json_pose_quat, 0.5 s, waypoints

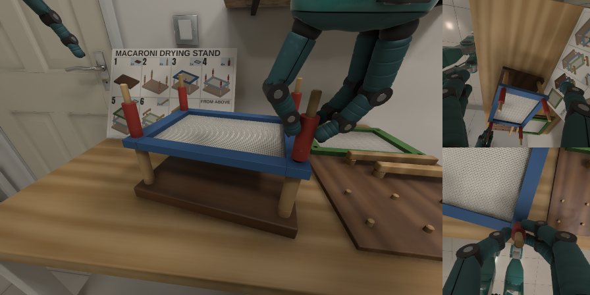R 381 -64 176, 24 2 -97, 15 -99 1, 11, tips 0 -14 146, 12 15 147, -12 15 147. L 455 323 254, 2 -24 -97, 100 10 0, 126, tips 0 75 145, 12 -74 147, -12 -74 147. Base. Head 7 29. Camera 198 10 241, 87 10 -48, 12 -99 0
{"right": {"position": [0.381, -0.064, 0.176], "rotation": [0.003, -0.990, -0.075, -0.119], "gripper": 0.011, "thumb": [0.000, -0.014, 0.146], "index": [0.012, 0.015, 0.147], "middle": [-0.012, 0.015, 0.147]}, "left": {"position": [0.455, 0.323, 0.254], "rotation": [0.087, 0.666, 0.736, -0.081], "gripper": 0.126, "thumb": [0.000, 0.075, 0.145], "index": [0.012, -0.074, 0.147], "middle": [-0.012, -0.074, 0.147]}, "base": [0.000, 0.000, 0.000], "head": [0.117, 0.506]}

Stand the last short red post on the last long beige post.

{"right": {"position": [0.381, -0.064, 0.170], "gripper": 0.025, "thumb": [0.000, -0.027, 0.150], "index": [0.012, 0.030, 0.151], "middle": [-0.012, 0.028, 0.150]}, "left": {"rotation": [0.088, 0.666, 0.736, -0.080]}, "head": [0.114, 0.504]}
